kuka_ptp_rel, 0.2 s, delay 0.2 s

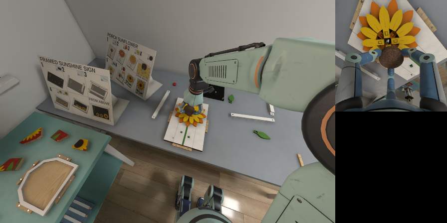R joints -30 14 100 -8 53 -157, 420 233 90, 5 2 -100, -98 -19 -5, 50, tips 0 -32 146, 29 17 146, -29 16 146. Torso joints 117. Base. Camera 59 233 574, 53 18 -83, 32 -95 0

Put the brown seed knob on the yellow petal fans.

PTP_REL {A1 0.01, A2 0.35, A3 -0.17, A4 0.10, A5 0.04, A6 -0.24}
GRIP(35.2)
